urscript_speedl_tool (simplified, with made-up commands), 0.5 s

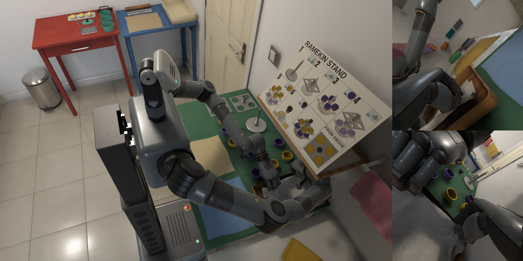R 474 1090 627, 25 97 7, -36 2 93, 0, tips 16 47 120, 24 58 125, 6 57 124, -13 52 121. L 329 1099 572, 24 93 -26, -32 33 89, 0, tips 16 -47 120, 24 -57 125, 6 -57 124, -13 -52 121. Base. Camera 1148, -1 77 64, 100 1 0

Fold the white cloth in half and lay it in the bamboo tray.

right: speedl(in_tool([-0.005, -0.027, -0.040, -0.19, -0.04, 0.07]), a=5)
right: rq_move(255)
right: set_thumb([0.000, 0.000, 0.000])
right: set_index([0.000, 0.000, 0.000])
right: set_middle([0.000, 0.000, 0.000])
right: set_ring([0.000, 0.000, 0.000])
left: speedl(in_tool([0.000, -0.037, -0.029, 0.04, -0.04, -0.01]), a=5)
left: rq_move(255)
left: set_thumb([0.000, 0.000, 0.000])
left: set_index([0.000, 0.000, 0.000])
left: set_middle([0.000, 0.000, 0.000])
left: set_ring([0.000, 0.000, 0.000])
set_base([0.000, 0.000, 0.000])
